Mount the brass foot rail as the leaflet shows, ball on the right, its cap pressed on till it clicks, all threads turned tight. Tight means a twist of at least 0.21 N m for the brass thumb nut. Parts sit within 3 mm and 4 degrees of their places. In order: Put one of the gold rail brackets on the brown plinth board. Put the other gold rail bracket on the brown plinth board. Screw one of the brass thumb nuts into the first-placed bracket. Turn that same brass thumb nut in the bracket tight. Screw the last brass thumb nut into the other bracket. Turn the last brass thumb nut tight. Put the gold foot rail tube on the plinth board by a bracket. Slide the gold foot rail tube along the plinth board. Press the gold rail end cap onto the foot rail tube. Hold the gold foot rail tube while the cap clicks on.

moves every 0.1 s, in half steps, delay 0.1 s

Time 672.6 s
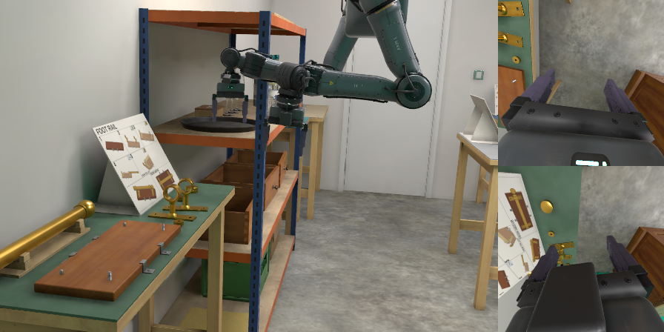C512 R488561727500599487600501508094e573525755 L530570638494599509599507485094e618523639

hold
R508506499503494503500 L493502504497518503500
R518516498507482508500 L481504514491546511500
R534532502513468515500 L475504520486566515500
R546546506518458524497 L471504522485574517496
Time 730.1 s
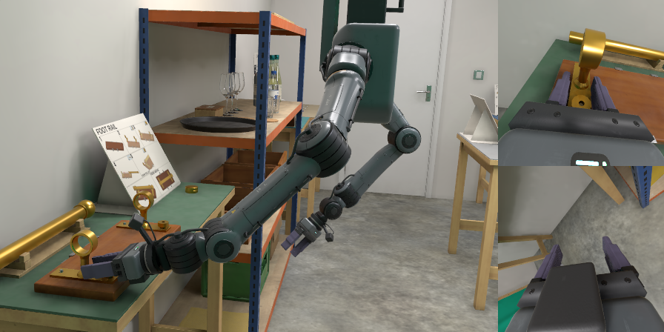C512 R545677721432572487546555570079e645572735 L422615527405526518519499598042e544548535

L570500497
L533498523
L504498526
hold
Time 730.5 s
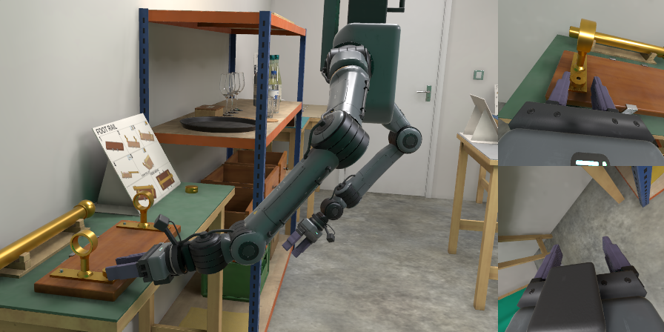C512 R545677721432572487546555570079e645572735 L434615528405526518518500598042e551542530

hold
hold
L476502510
L450502514
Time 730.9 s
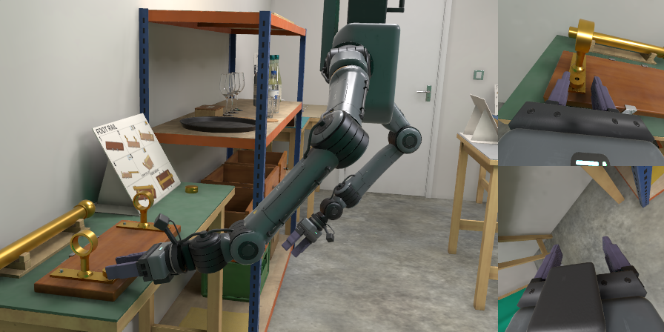C512 R545677720432572487546555570079e645572735 L432615528405526517518500598042e550543531

L442500514
L447500512
L464500499
L488500483
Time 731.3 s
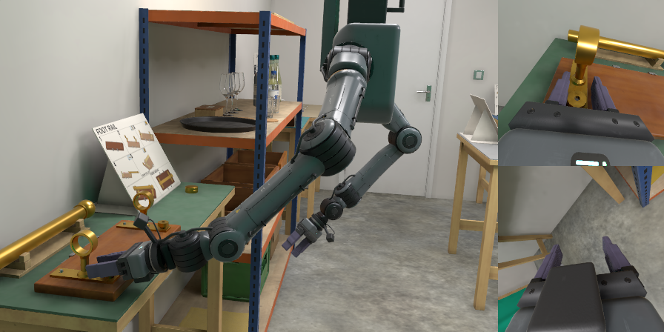C512 R545677721432572487546555570079e645572735 L421615529405526518518500598041e544548535

L541500470
L581500472
L568502495
L522500524
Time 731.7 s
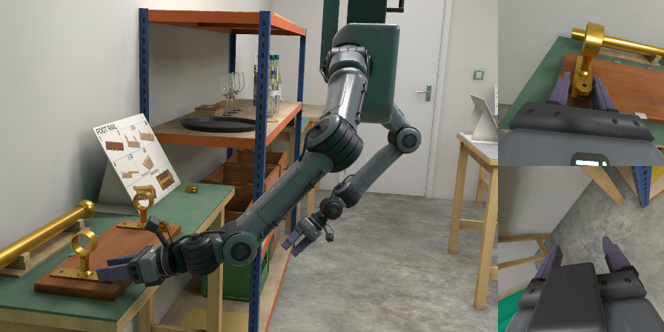C512 R545677721432572487546555570079e645572735 L432616525405526518518500598041e549545532

L458498532
L419500522
L435498502
L476498484500498500500
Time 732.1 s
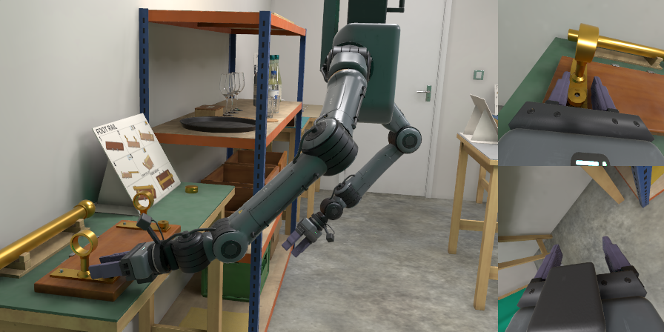C512 R545677721432572487546555570079e645572735 L422615528405526518518500598041e544548535

L530502474500484500500
L566502475500470500497
L551502488499464496500
L513498507500464494500
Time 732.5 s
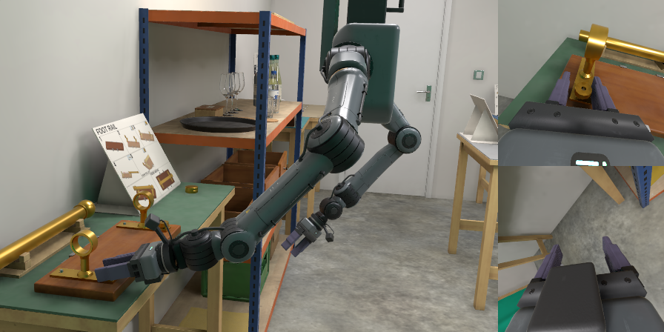C512 R545677721432572487546555570079e645572735 L430616525404527503504500600042e549545532

L492498509501462496500
L494500502499462498500
L501502497500462500479
L503500497500466500500
